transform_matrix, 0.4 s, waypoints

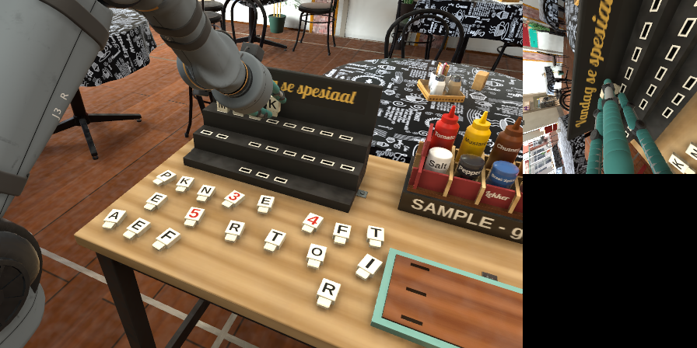R 849 55 163, 83 3 -56, -28 -85 -45, 35. Base. Camera 153 -252 511, 74 35 -58, 43 -90 1
matrix: 0.489 -0.278 0.827 0.849 -0.527 -0.850 0.025 0.055 0.695 -0.448 -0.562 0.163; gripper: 0.035
base: 0.000 0.000 0.000

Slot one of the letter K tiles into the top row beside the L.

matrix: 0.491 -0.279 0.825 0.848 -0.527 -0.850 0.025 0.056 0.694 -0.447 -0.564 0.159; gripper: 0.026
